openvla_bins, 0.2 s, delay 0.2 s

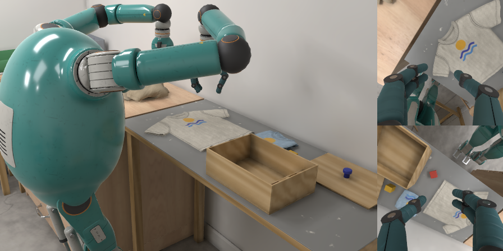R 65 -126 1366, 0 92 39, -95 -12 28, 50, tips 0 -36 146, 12 31 147, -12 31 147. L -103 -212 1648, -1 92 40, 95 13 -28, 51, tips 0 36 146, 12 -32 147, -12 -32 147. Base. Camera 677, 1 -92 -40

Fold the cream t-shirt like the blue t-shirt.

128 138 138 128 108 119 91 128 128 128 128 130 128 128 130 128 129 136 134 128 107 119 93 128 128 128 128 126 128 128 126 128 128 128 128
